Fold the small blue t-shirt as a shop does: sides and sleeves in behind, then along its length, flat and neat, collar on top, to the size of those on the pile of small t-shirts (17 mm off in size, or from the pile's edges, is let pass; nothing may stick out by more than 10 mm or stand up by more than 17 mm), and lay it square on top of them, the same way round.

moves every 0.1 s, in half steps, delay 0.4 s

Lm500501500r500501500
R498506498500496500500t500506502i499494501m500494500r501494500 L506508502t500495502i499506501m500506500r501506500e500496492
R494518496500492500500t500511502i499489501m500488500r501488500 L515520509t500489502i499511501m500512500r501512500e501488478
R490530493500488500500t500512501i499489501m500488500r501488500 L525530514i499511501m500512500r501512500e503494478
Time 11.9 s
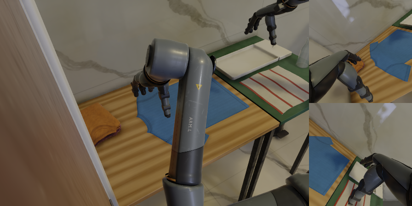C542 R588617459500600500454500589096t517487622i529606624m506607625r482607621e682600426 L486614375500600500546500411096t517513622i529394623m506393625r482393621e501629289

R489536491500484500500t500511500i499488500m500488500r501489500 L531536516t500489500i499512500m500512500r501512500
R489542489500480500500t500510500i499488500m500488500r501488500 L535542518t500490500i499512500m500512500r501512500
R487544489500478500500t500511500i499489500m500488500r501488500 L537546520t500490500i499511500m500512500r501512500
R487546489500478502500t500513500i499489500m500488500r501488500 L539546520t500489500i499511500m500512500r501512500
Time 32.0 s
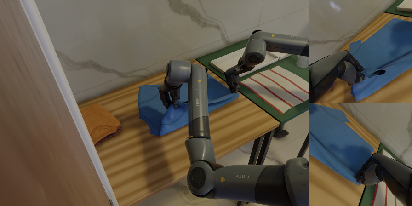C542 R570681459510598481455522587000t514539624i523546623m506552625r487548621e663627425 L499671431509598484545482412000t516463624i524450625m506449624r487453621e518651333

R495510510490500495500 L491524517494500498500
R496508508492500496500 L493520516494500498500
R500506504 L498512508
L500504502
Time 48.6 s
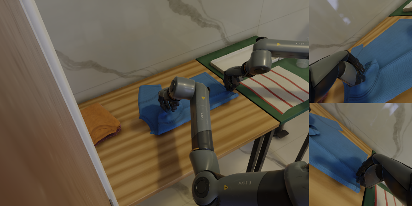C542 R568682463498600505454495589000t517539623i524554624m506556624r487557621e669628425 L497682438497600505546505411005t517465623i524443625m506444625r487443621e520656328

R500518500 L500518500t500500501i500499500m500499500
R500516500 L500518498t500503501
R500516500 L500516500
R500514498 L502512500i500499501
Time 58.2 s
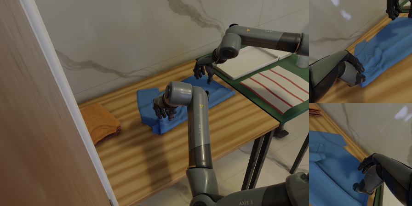C542 R539671472500600500439499579042t517517623i526577624m506576625r485577621e641622430 L493674419500600500548500412009t517466624i525441625m506441625r486440621e516658314

R545500513500506500500 L532500526500508500500 B505500520
R547500515500508500500 L532500526500508500500 B505500521
R549500517500508500500 L536500528502508500500 B505500521
R549500517498508500500 L536500528502508500500 B505500522
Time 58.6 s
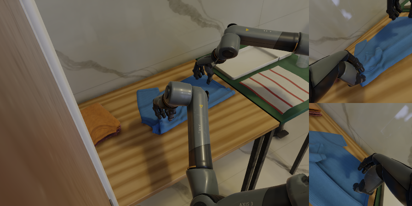C542 R539671472500600500439500579042t517517623i526577624m506576625r485577621e641623434 L493674418500600500549500413009t517466624i525441625m506441625r486440621e517658314

R551500517498508500500 L536498528500508500500 B505500522
R553500517500508500500 L538498530500508500500 B505500523
R557500517500510498500 L538500530500508500500 B505500523
R557498517500510498500 L540500530500510500500 B505500524
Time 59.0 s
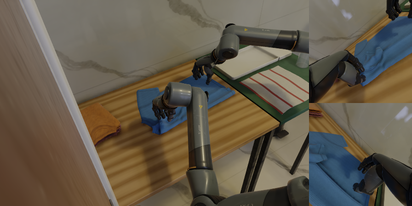C542 R538672471500600500438500579042t517517623i526577624m506576625r485577621e642623438 L492674417500600500549500413009t517466624i525441625m506441625r486440621e517658313

R555500517500508500500 L540498532500510500500 B506500524
R557500519500508500500 L542500533500510498500 B506500525
R559502522498510500500 L540500534500508500500 B505500524
R559500520498510500500 L542500535500508500500 B505500524
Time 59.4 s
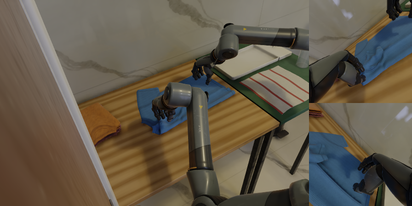C542 R537672471500600500438500579042t517517623i526577624m506576625r485577621e642622443 L492674417500600500550500413009t517466624i525441625m506441625r486440621e517658313

R561498520500510500500 L544498535500510500500e503494522 B506500524
R561500520500510498500 L544498535502510500500 B506500525
R559502520500510498500 L542500533500510500500 B506500525
R559500520500510500500 L542500535500510500500 B506500525
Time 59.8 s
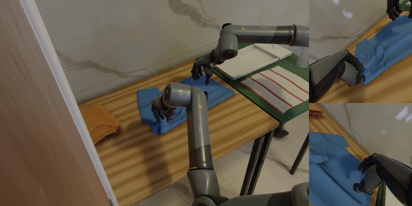C542 R537672471500600500438500578042t517517623i526577624m506576625r485577621e642620447 L491674416500600500550500413009t517466624i525441625m506441625r486440621e517657312

R559500520498510500500 L542500535500510500500 B506500524
R559500522498508500500 L544500535500510500500 B505500524
R561500522500510500500 L542498535502510500500 B505500524
R559500520500510498500 L542498535502510500500 B505500524
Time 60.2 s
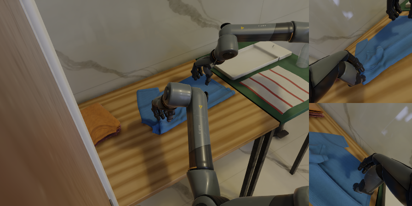C542 R537672471500600500438500578042t517517623i526577624m506576625r485577621e641616450 L491674416500600500550500413009t517466624i525441625m506441625r486440621e517656312

R559500520500510498500 L542500535500510500500 B506500524
R557500519500510500500 L540500532500508500500 B506500523
R557500519500508500500 L540500532500508500500 B505500522
R557500519500508500500 L540498532500510500500 B505500522
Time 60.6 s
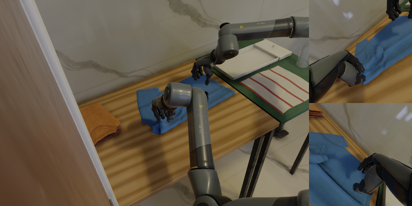C542 R537672471499600500438500578042t517517623i526577624m506576625r485577621e641611452 L492674416500600500550500413009t517466624i525441625m506441625r486440621e518655312

R557498517500510500500 L540498532500510500500 B505500522
R553500517498510498500 L536500530500508500500 B505500521
R551502519498508498500 L536500530502508500500 B505500520
R551500519500508500500 L536500530502508500500 B504500519
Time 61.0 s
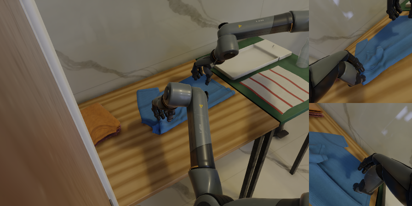C542 R537672471500600500438500578042t517517623i526577624m506576625r485577621e640605453 L492674417500600500550500413009t517466624i525441625m506441625r486440621e519654312

R549500517500508500500 L534500530500508500500 B504500518
R547500515500508500500 L534498528500508500500 B504500518
R545500515500508500500 L532498526500508500500 B504500518
R541500515500506500500 L529500524500508500500 B504500517
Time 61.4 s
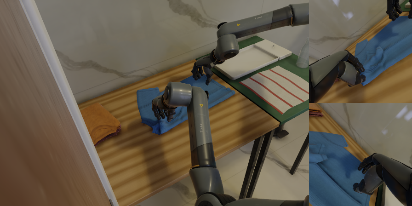C542 R537672471500600500438500579042t517517623i526577624m506576625r485577621e638596452 L492674417500600500550500413009t517466624i525441625m506441625r486440621e519653312

R541500515500506500500 L529500524500506500500 B504500515
R541500515500506498500 L529500524500506500500 B503500514
R539498512498506498500 L529498524502506500500 B503500513
R535500512498506500500 L525500522500506500500 B503500513
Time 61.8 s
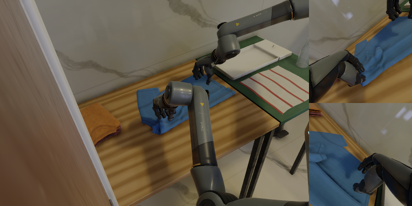C542 R538672471500600500438500579042t517517623i526577624m506576625r485577621e635588450 L492674418500600500549500413009t517466624i525441625m506441625r486440621e520652312

R531500512500506500500 L521500519500506500500 B503500512
R527500510500506500500 L519500517 B502500510
R527500510500504500500 L519500515500504500500 B502500509
R527500510500504500500 L519498515500506500500 B502500508
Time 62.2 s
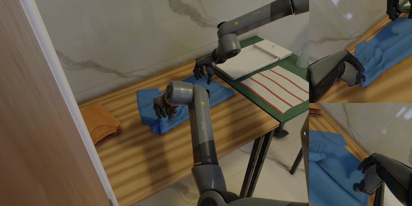C542 R539671472500600500439500579042t517517623i526577624m506576625r485577621e632581447 L493674418500600500549500413009t517466624i525441625m506441625r486440621e521651313

R524498507500504500500 L517498513 B502500507
R520500505500504500500 L513500511500502500500 B501500506
R516500505 L511500511500504500500 B501500505
R514500505500502500500 L510500509 B501500504
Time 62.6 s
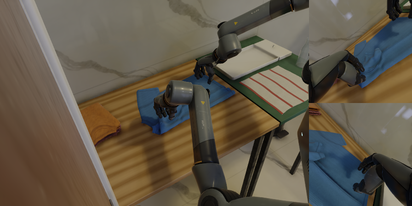C542 R540671472500600500439500579042t517517623i526577624m506576625r485577621e629576445 L494674419500600500548500412009t517466624i525441625m506441625r486440621e522651313

R512500505 L508500506 B501500503
R510500505500502500500 L506500506500502500500e496494502
R508498504 L506500506
R510498505500502500500 L506500508 B500500499
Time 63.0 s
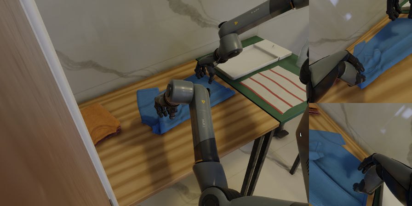C542 R541671473500600500440500580042t517517623i526577624m506576625r485577621e628572443 L494674420500600500547500412009t517466624i525441625m506441625r486440621e522650314

B500500497
R502500500 L502498500 B501500496
R500500498 L500498496 B501500494
R496500496 L498500494 B501500493
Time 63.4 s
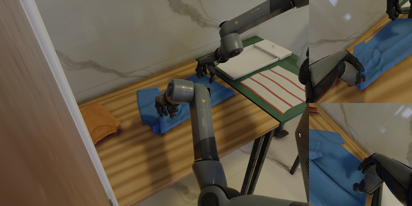C542 R542671474500600500440500580042t517517623i526577624m506576625r485577621e628571442 L495674421500600500547500412009t517466624i525441625m506441625r486440621e522649314

R494500496 L498500492 B502500492
R492500494500498500500 L497500490500498500500 B502500492
R488500493500496500500 L493500488500496500500 B502500491
R487500489500496500500 L493500486 B502500490
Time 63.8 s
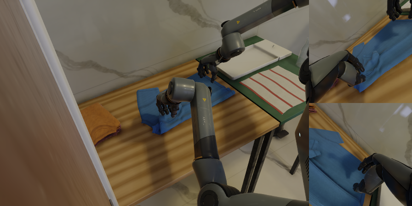C542 R544671474500600500442500581042t517517623i526577624m506576625r485577621e628571441 L496674422500600500546500411009t517466624i525441625m506441625r486440621e522649315

R487498489500496500500 L493500484500496500500 B503500489
R487498489500496500500 L493500484500496500500 B503500488
R485500489500496500500 L491500481500496500500 B503500487
R483500487500496500500 L489500479500496500500 B503500486
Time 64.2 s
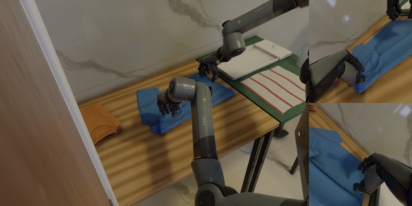C542 R545672475500600500442500582042t517517623i526577624m506576625r485577621e630572442 L497674423500600500545500411009t517466624i525441625m506441625r486440621e520650316

R481500485500494500500 L489498477500496500500 B503500485
R479500485500494500500 L489500475500494500500 B503500484
R477500485500494500500 L489500475500494500500 B504500483
R475498484500494500500 L485500475500494500500 B504500482
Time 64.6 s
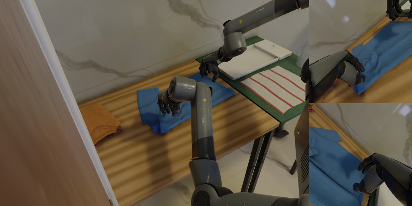C542 R546671475500600500443500582042t517517623i526577624m506576625r485577621e632573443 L497674424500600500544500410009t517466624i525441625m506441625r486440621e518652317

R473500482500494500500 L484500473500492498500 B504500482
R473500480500494500500 L486500469500492498500 B504500481
R471500480500492500500 L484500467500494500500 B505500480
R471498480500492500500 L484500469498494500500 B505500480
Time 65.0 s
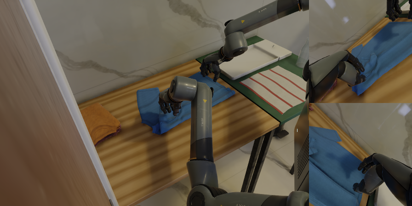C542 R547671476500600500443500582042t517517623i526577624m506576625r485577621e636576445 L498674425499600500543501410009t517466624i525441625m506441625r486440621e515654317

R469500480500492500500 L482500467498492500500 B505500479
R467500478500492500500 L482500467500492500500 B505500478
R467498478502492500500 L482500465500492500500 B505500477
R467498478500492500500 L482500463500492500500 B505500477
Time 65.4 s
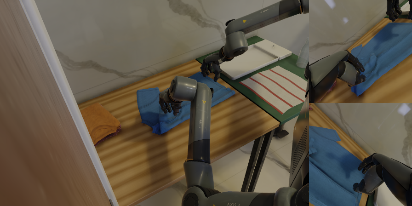C542 R548671476500600500444500583042t517517623i526577624m506576625r485577621e639580446 L499674425500600501543500410009t517466624i525441625m506441625r486440621e512656318

R465500478500490500500 L480500463500490500500 B505500477
R463500476500490500500 L478500463500490500500 B505500477
R463500476500492500500 L478502461498490500500 B506500476
R461500476500492500500 L478500461498490500500 B506500476
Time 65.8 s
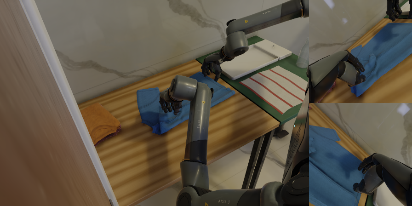C542 R549671476500600500444500583042t517517623i526577624m506576625r485577621e643586449 L499674426500600500542500409009t517466624i525441625m506441625r486440621e509659320

R461500476500490500500 L478500461500492500500e492504467 B505500476
R461500476500490502500 L478500461500492500500 B505500476
R464498474500490502500 L478498459500490500500 B506500475
R463500476500490500500 L478500461498490500500 B506500475
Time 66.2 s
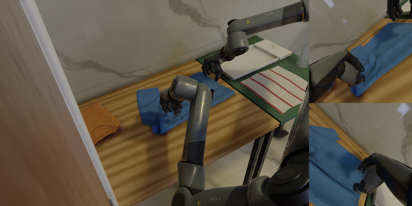C542 R549671476500600500445500583042t517517623i526577624m506576625r485577621e646592451 L499674426500600500543500410009t517466624i525441625m506441625r486440621e505662321

R459500476500490500500 L478502461498490500500 B506500476
R459500476500490500500 L476502459500490500500 B506500476
R462498474502490500500 L476500459500490500500 B505500476
R462500474502490500500 L478498459500490500500 B505500476
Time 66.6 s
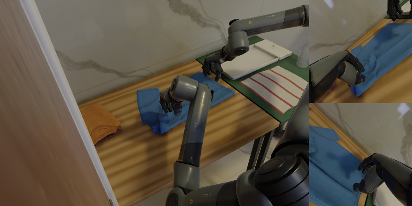C542 R549671476500600500445500583042t517517623i526577624m506576625r485577621e649599452 L500674426500600501542501409009t517466624i525441625m506441625r486440621e501663322

R461500476500490500500 L480500461500492500500 B505500476
R461500478500490500500 L478500463498492500500 B506500476
R461500478500492500500 L476500463498490500500 B506500476
R461500476500492500500 L476500461500490500500 B505500477
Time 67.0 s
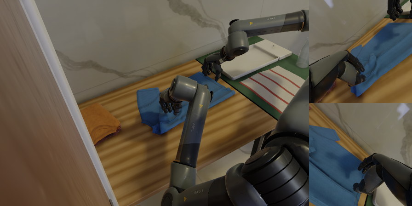C542 R549671476500600500444500583042t517517623i526577624m506576625r485577621e651606453 L499674426500600500543500410009t517466624i525441625m506441625r486440621e498666323

R461498476500490500500 L478500461500490500500 B505500478
R463498476500490500500 L480500461500490500500 B505500478
R463500476500492500500 L478500463498492500500 B505500478
R465500478500492500500 L478500465498492500500 B505500479
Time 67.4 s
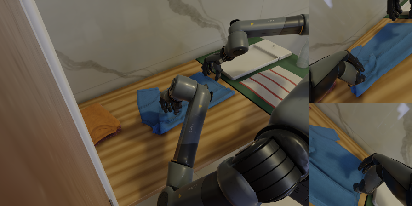C542 R549672476500600500445500583042t517517623i526577624m506576625r485577621e651611454 L499674426500600500542500409009t517466624i525441625m506441625r486440621e495667325

R465500480500490500500 L480500465500492500500 B505500480
R465500480500490500500 L480500465500490500500 B504500481
R467500478500492500500 L482500467500492500500e496498468 B504500481
R469498480500494502500 L482500469500492500500 B504500482
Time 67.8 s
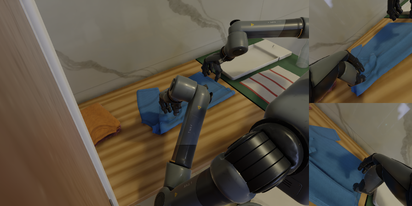C542 R549671475501600500445500583042t517517623i526577624m506576625r485577621e652616455 L499674425500600500542500409009t517466624i525441625m506441625r486440621e493668325

R469498482500494502500 L482500469500492500500 B504500483
R471500482500492500500e476516507 L484500471498494500500 B504500484
R473500482500492500500e478518505 L484500473498494500500 B504500485
R475500484500494500500 L486500473500492500500 B503500485
